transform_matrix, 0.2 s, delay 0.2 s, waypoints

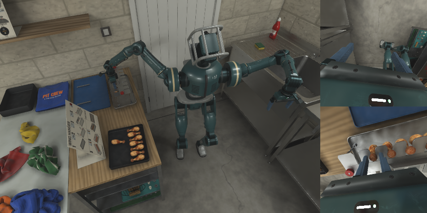R -158 -675 984, 1 0 -100, -97 -23 -1, 31. L 351 410 1099, 0 0 -100, 0 -100 0, 110. Base. Camera 1070 -349 1998, -68 2 -73, 9 99 -6
right matrix: 0.228 -0.974 0.012 -0.158 -0.974 -0.228 0.004 -0.675 -0.002 -0.012 -1.000 0.984; gripper: 0.031
left matrix: 1.000 0.001 0.000 0.351 0.001 -1.000 0.000 0.410 0.000 0.000 -1.000 1.099; gripper: 0.110
base: 0.000 0.000 0.000

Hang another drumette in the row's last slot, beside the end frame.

right matrix: 0.228 -0.974 0.007 -0.157 -0.974 -0.228 -0.001 -0.681 0.003 -0.007 -1.000 1.006
left matrix: 1.000 0.001 0.000 0.351 0.001 -1.000 0.000 0.411 0.000 0.000 -1.000 1.099
